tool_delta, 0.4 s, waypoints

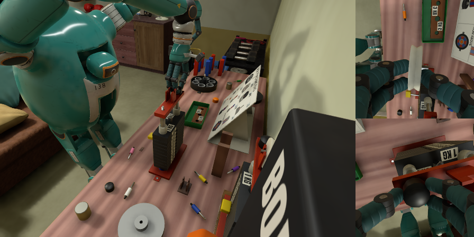R 15 311 608, -4 99 -12, -54 -12 -84, 24, tips 0 -21 145, 12 20 147, -12 21 147. L 48 209 824, -4 100 2, 92 4 -38, 9, tips 0 13 145, 12 -13 146, -12 -13 146. Base. Camera 623, 3 60 80, 100 -4 0

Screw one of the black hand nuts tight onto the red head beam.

R500502485500502426506t500497500i500503500m500503500 L500500500500500500491t500485494i500513495m500511496 B500500500
